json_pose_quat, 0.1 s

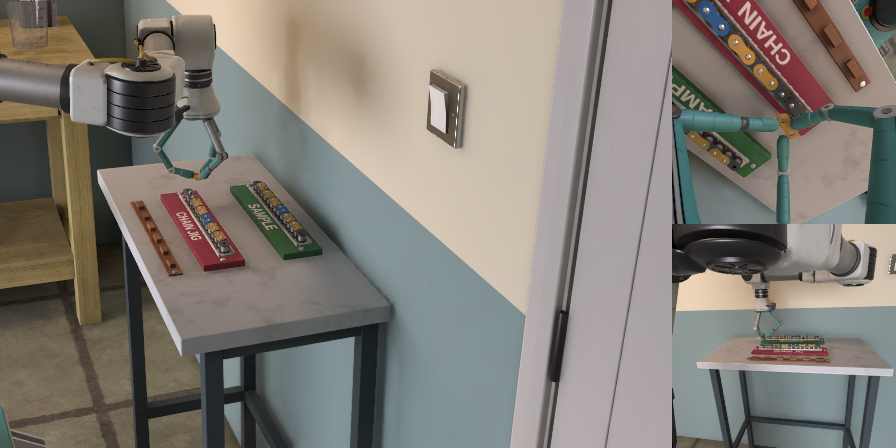R 536 -106 38, 1 0 -100, -27 96 0, 16, tips 0 -14 167, 13 7 168, -13 6 168. Base. Camera 13 -1834 756, 39 83 -40, 91 -41 3
{"arm": {"position": [0.536, -0.106, 0.038], "rotation": [0.003, -0.137, 0.991, -0.001], "gripper": 0.016, "thumb": [0.000, -0.014, 0.167], "index": [0.013, 0.007, 0.168], "middle": [-0.013, 0.006, 0.168]}, "base": [0.000, 0.000, 0.000]}

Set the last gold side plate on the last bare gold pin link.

{"arm": {"position": [0.522, -0.121, 0.029], "rotation": [0.001, -0.212, 0.977, -0.002], "gripper": 0.001, "thumb": [0.000, -0.013, 0.167], "index": [0.010, 0.006, 0.166], "middle": [-0.011, 0.006, 0.167]}}
